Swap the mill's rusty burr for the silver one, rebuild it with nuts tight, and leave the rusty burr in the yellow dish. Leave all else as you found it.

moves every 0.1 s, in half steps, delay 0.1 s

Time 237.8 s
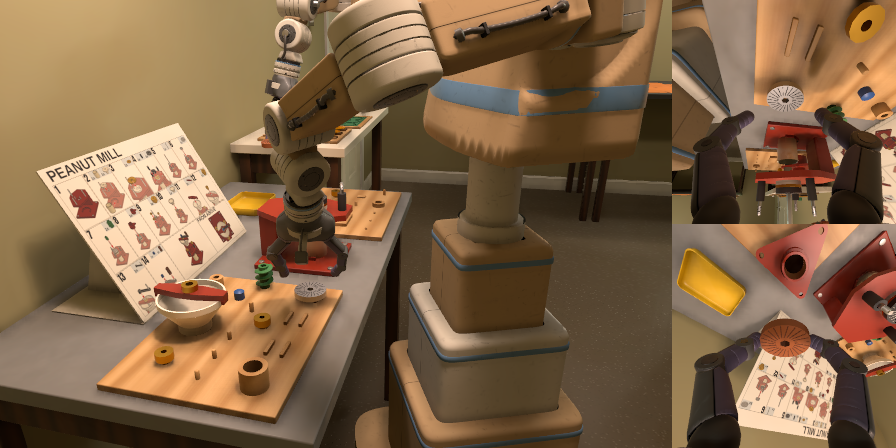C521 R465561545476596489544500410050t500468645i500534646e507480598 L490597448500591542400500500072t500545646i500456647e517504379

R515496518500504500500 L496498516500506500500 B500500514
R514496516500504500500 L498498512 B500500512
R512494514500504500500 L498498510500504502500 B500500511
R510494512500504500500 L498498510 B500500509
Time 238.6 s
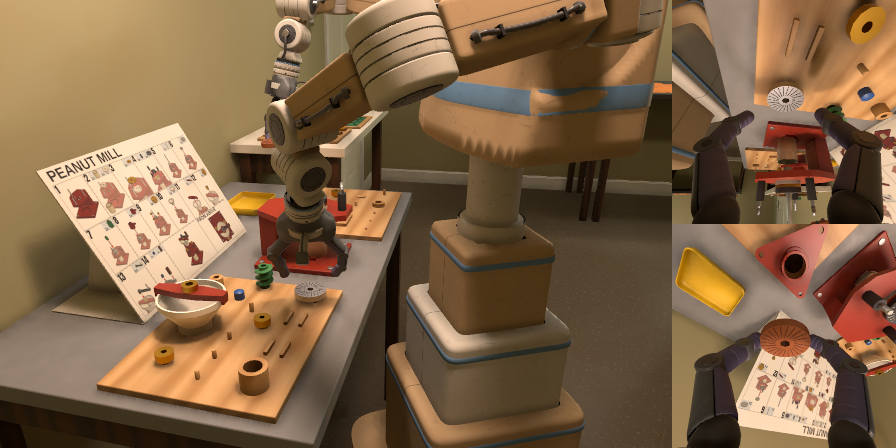C521 R465561545476596488544500410050t500468645i500534646e505481599 L490597448500591542400500499072t500545646i500456647e520505381

hold
R502496500
R496502507500502500500
R490510520500506498500
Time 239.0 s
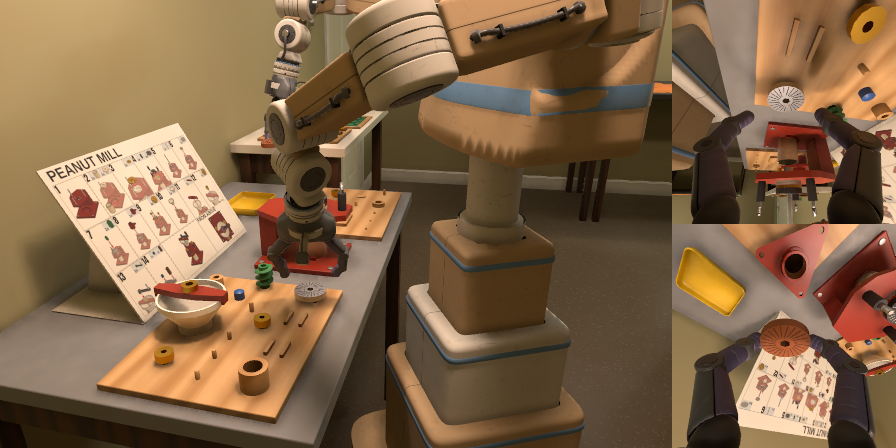C521 R464562546477596488544500410050t500468645i500534646e506481599 L490597448500591542400500500072t500545646i500456647e520505381

R477522540503512496500
R465534560503516496500
R456544573503518495500
R453548578503520495500
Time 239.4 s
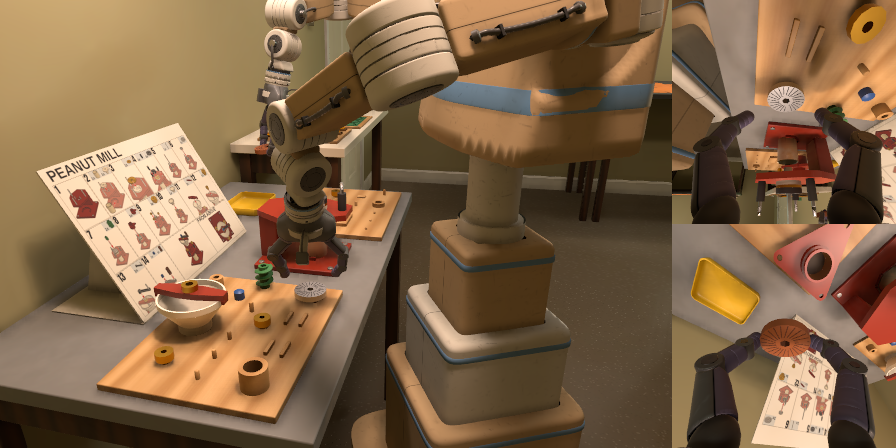C521 R455571560480598493532500405050t500468645i500534646e506485601 L490597448500591542400500500072t500545646i500456647e520505381

R450548582503522495500
R453546580503522495500
R453548578503522495500
R454552574503520496500e466524466
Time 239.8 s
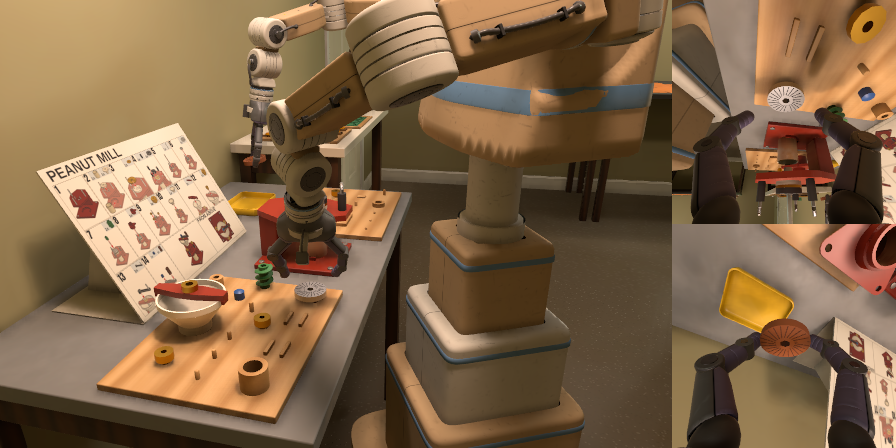C521 R446581576484599497518500402050t500468645i500534646e503491598 L490597448500591542400500500072t500545646i500456647e520505381

R466560556503514496500e465532460
R478562536502510498500e471538461
R491550514
R499534504
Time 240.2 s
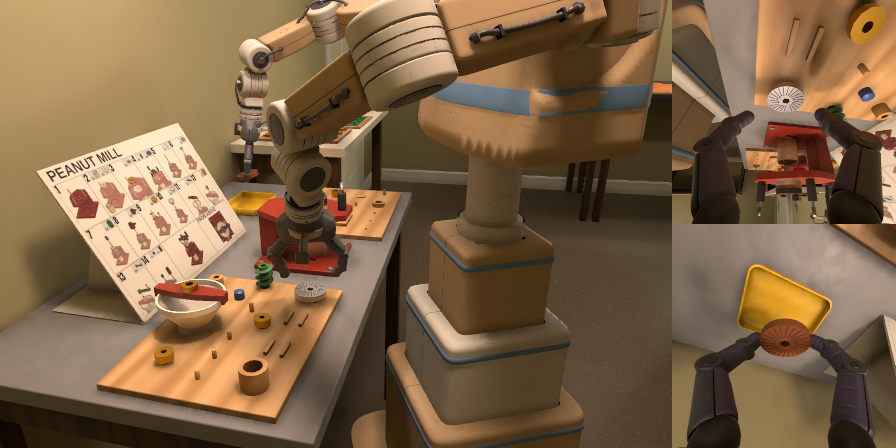C521 R440594585486599499510500401050t500468645i500534646e498497592 L490597448500591542400500499072t500545646i500456647e520504381

R503516496
hold
hold
hold
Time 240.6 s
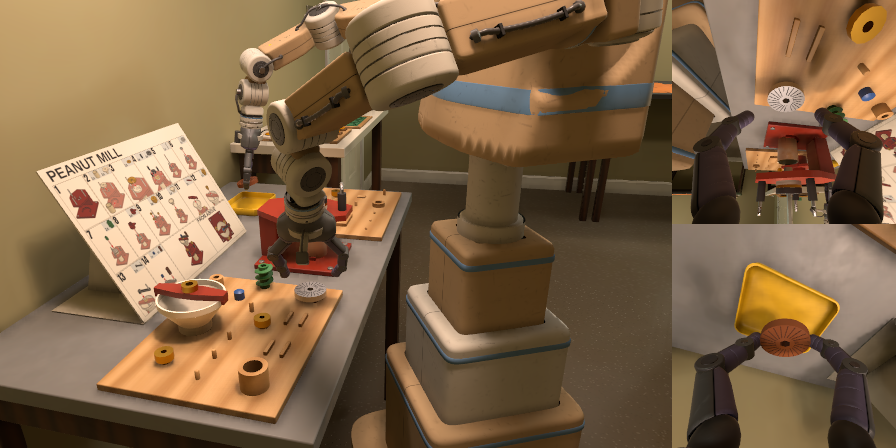C521 R440597585485599499510500401050t500468645i500534646e498499591 L490597448500591542400500500072t500545646i500456647e520504381

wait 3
R505494497
hold
hold
R502494498
hold
R502500498 L502502500
R502512498500502500500 L502508502
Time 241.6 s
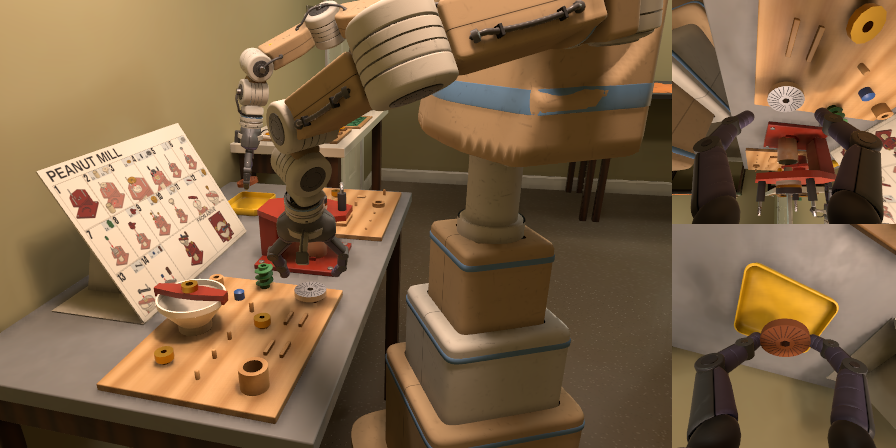C521 R440597585485599499510500401050t500468645i500534646e498499591 L490597448500591542400500500072t500545646i500456647e520505381

R504526501 L499518506
R502536502502504502500 L498528510
R502538500 L500532512500502502500
R502534498 L501532515
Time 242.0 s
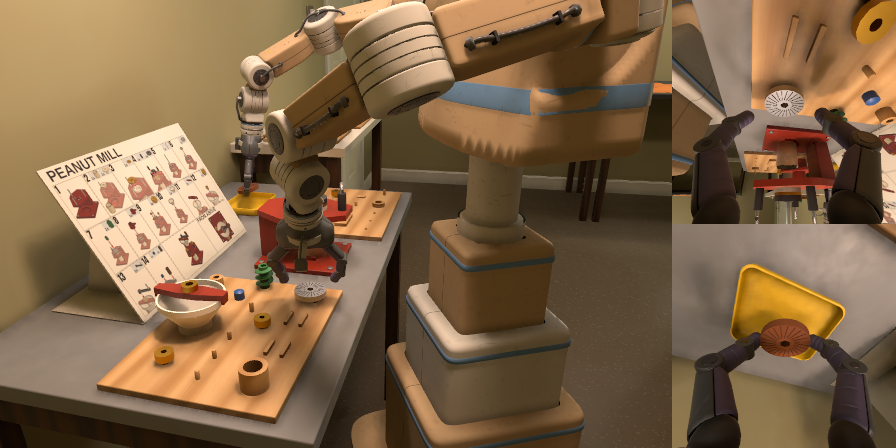C521 R440604585485599500508501400050t500468645i500534646e497504588 L489603450500591542400500500072t500545646i500456647e520509385

R504526499 L501526513
R504518499 L502520509
R502510498 L503512505
R502506498
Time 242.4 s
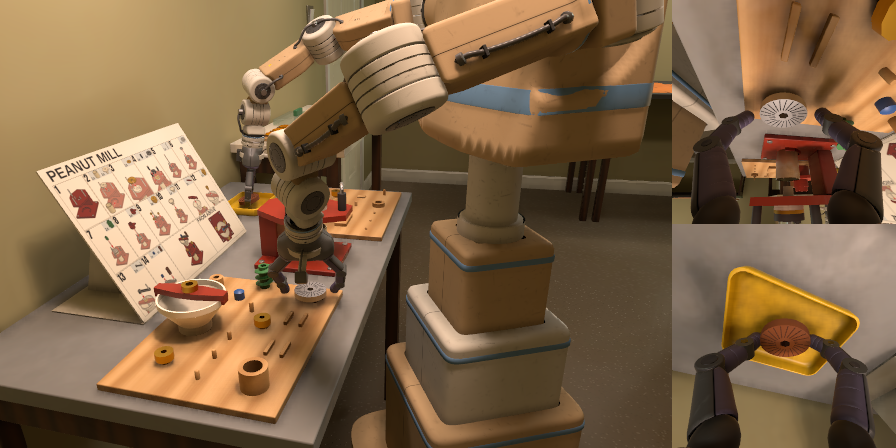C521 R440610585485599500508501400050t500468645i500534646e496508586 L489608452500591542400500501072t500545646i500456647e519512388

R504502499
R504498499
hold
hold
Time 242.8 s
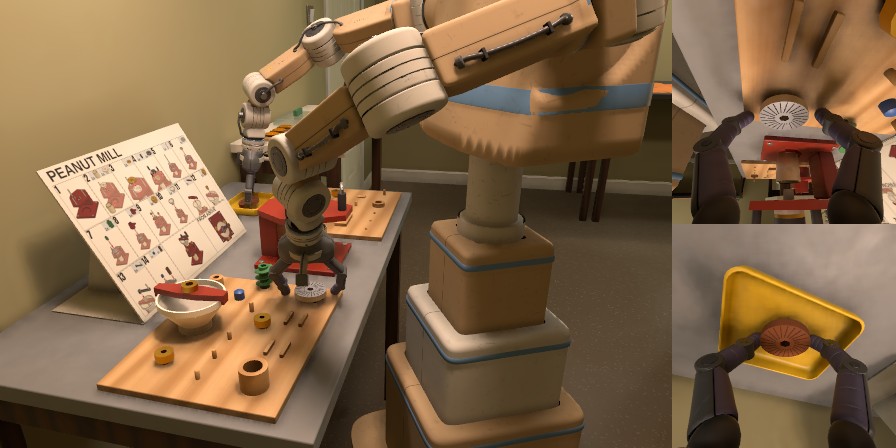C521 R440611585484599500508501400050t500468645i500534646e496509585 L489609453500591542400500501072t500545646i500456647e519513388

hold
hold
L503498496
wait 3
Rt500520495i500469490 Lt500495500i500505500
Rt500499500i500499500
Rt500498500i500502500 Lt500495500i500505500
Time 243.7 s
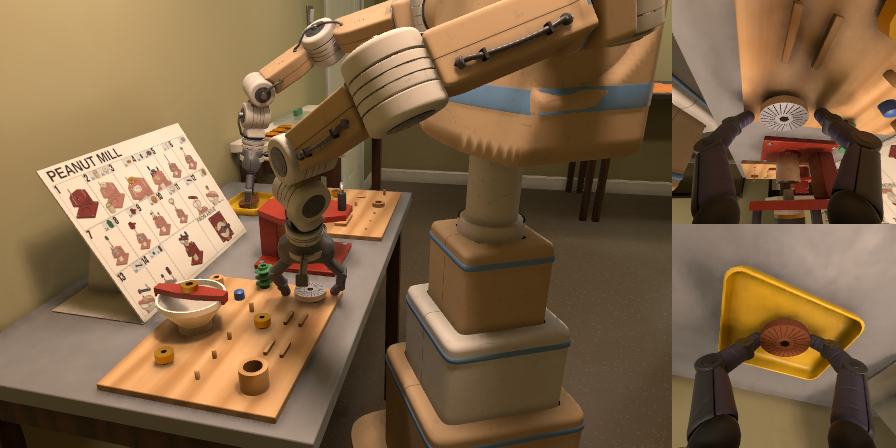C521 R440611585484599500508501400051t500467646i500534646e496509585 L489609452500591542400500501066t500541646i500459647e519513388

Rt500496500i500504500 Lt500495500i500505500
Rt500493500i500508500 Lt500495500i500505500
Rt500492500i500509500 Lt500495500i500505500
Rt500494500i500509500 Lt500495500i500505500
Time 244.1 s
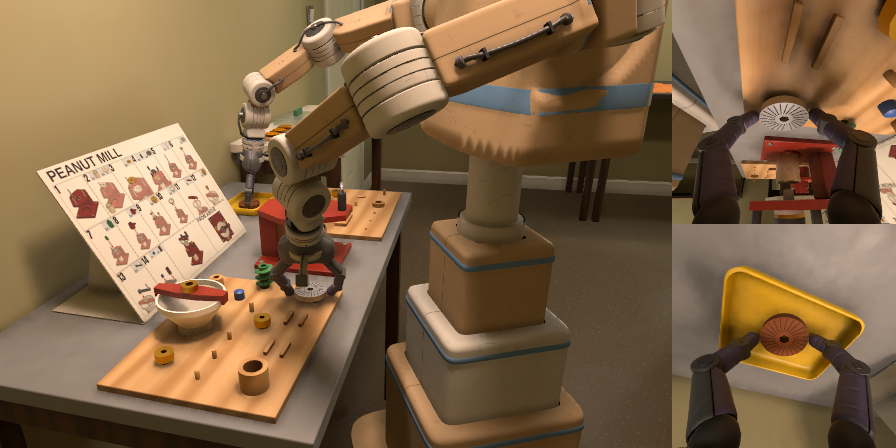C521 R440611585484599500508501400064t500459646i500540646e496509585 L489609452500591542400500501055t500536646i500464647e519513388

Rt500498500 Lt500500501i500501500
Ri500504500 Lt500490498i500516497
Lt500480495i500531491
Ri500501500 Lt500471490i500541484
hold
